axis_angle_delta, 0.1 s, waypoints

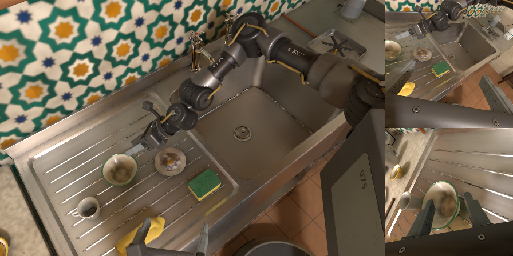R 664 -266 997, 76 26 -59, -3 -90 -44, 50. L 461 32 1229, -8 -88 -46, -99 0 16, 110. Camera 403 200 1851, 8 -55 -83, -99 -14 0

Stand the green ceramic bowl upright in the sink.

right position: 1.2 0.5 -2.1
left position: 0.0 0.0 0.0
